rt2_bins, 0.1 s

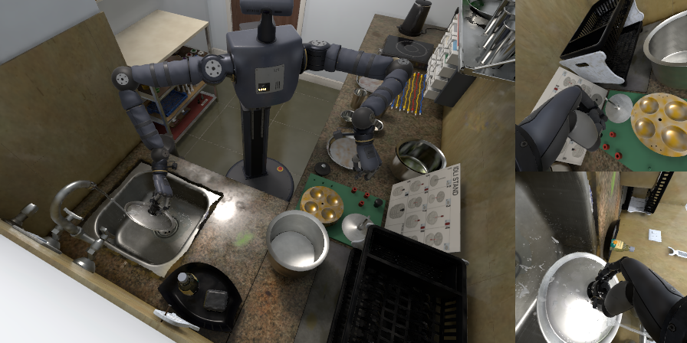R 419 -571 72, 50 -67 -54, 80 60 -1, 31, tips 15 27 124, 24 70 125, 6 74 125, -10 43 56, -22 42 51. L 585 208 244, 0 0 -100, -100 -9 0, 0, tips 21 -44 80, 17 -47 124, 6 -44 75, -10 -40 66, -22 -39 60. Base. Camera 1012 -303 1028, -56 16 -81, 26 96 1

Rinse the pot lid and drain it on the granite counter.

0 125 131 130 119 135 135 213 128 128 128 128 128 128 128 128 128 128 128 128 128 128 128 128 128 128 128 128 128 255 128 128 128 128 128 128 128 128 128 128 128 128 128 128 128 128 128 128
